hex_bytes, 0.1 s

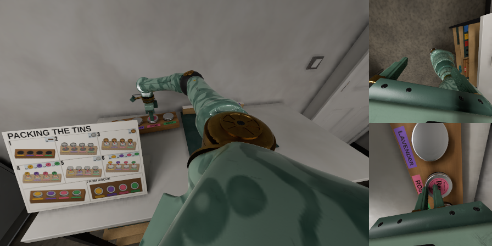R -202 458 613, -1 100 0, -26 0 97, 13. L -392 207 -272, 0 100 0, 34 0 94, 110. Base. Head -70 39. Camera 536, 0 63 78, 100 0 0

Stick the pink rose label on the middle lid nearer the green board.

82484A810800800800E0D800800800800800800000800800800800800
